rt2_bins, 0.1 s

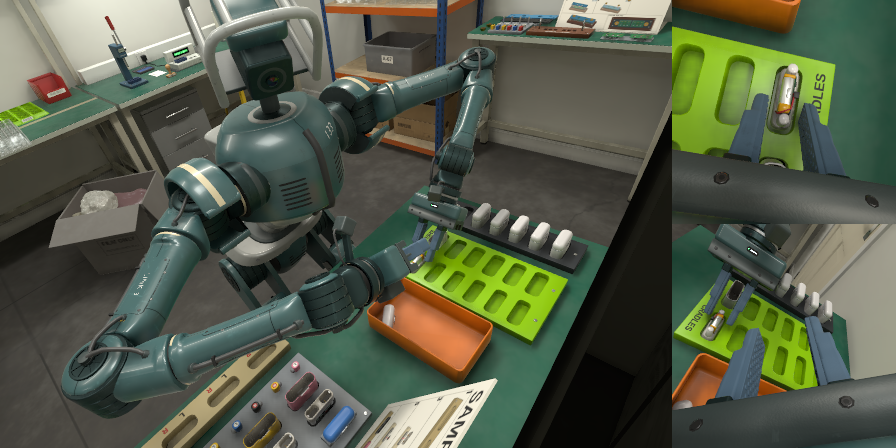R 393 -44 177, 0 95 -33, 70 23 68, 36. L 331 80 34, 1 -63 -77, -100 0 -1, 28. Base. Camera 667 -430 643, -59 50 -63, 73 67 -15

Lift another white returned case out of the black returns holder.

0 128 127 130 126 166 116 171 129 134 140 128 128 128 182 128 128 128
